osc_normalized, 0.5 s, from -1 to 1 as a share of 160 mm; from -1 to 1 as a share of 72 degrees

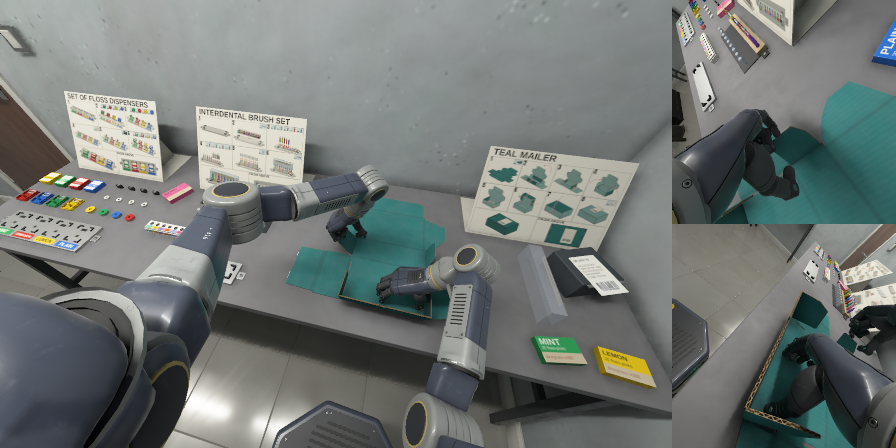R 444 -49 16, 1 1 -100, -6 100 1, 80, tips 15 -2 124, 21 93 125, 4 93 124, -12 94 122, -27 93 108. L 590 133 55, 0 -30 -95, -4 -95 30, 31, tips 16 -15 107, 16 -79 107, 6 -44 74, -10 -40 66, -21 -39 60. Base. Camera 105 25 662, 64 20 -74, 30 -96 0

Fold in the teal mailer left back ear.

[0.001, -0.004, -0.001, 0.000, 0.000, 0.000, -0.61, 0.000, 0.000, 0.000, 0.000, 0.000, 0.000, 0.000, 0.000, 0.000, 0.000, 0.000, 0.000, 0.000, 0.000, 0.000, -0.003, -0.235, 0.029, -0.004, 0.001, -0.055, 0.38, 0.000, 0.000, 0.000, 0.002, -0.002, 0.005, 0.000, 0.000, 0.000, 0.000, 0.000, 0.000, 0.000, 0.000, 0.000, 0.000, 0.000, 0.000]
